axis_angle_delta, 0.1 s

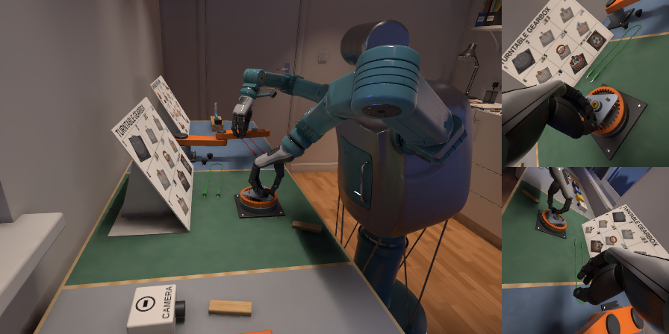R 502 -250 133, 0 0 -100, 63 78 0, 17, tips 15 31 125, 24 62 125, 6 63 125. L 475 82 68, 0 1 -100, -96 27 1, 16, tips 16 -31 124, 24 -62 124, 7 -62 125. Base. Camera 658 799 440, -17 -91 -38, -99 17 5

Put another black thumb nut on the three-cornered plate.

right position: 0.0 0.0 0.0; gripper: 1.7; thumb: 0.0 -0.1 0.0; index: 0.0 0.0 0.0; middle: 0.0 0.0 0.0
left position: 0.1 -0.1 0.0; rotation: -0.01 0.01 -1.00 24.2; gripper: 0.2; thumb: 0.0 -1.4 -0.4; index: -0.1 0.3 -0.1; middle: 0.0 0.6 -0.2
base: 0.0 0.0 0.0
